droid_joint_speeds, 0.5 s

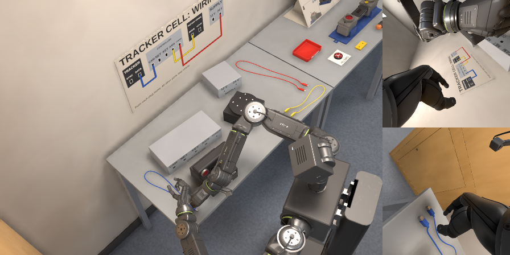R joints 105 7 -114 101 53 -42 36, 502 126 91, 43 -12 -89, 28 96 1, 13, tips 12 21 104, 13 58 106, 5 37 62, -8 34 55, -18 33 50. L joints 95 75 -95 118 -143 -13 154, 554 178 304, 96 -29 -2, 28 94 -21, 15, tips 12 -20 105, 12 -59 106, 5 -37 62, -8 -34 56, -18 -33 50. Torso joints 700. Base. Camera 12 753 1663, 35 -49 -79, -88 -45 -11

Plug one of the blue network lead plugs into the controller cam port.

[-0.09, -0.03, -0.05, -0.07, -0.11, 0.06, 0.02, 0.84, 0.000, 0.000, 0.000, 0.000, 0.000, 0.000, 0.000, 0.000, 0.000, 0.000, 0.000, 0.000, 0.000, 0.000, 0.000, 0.08, 0.00, -0.09, 0.00, 0.08, -0.01, -0.07, 0.82, 0.000, 0.000, 0.000, 0.000, 0.000, 0.000, 0.000, 0.000, 0.000, 0.000, 0.000, 0.000, 0.000, 0.000, 0.000, -0.002, 0.000, 0.000, 0.000]
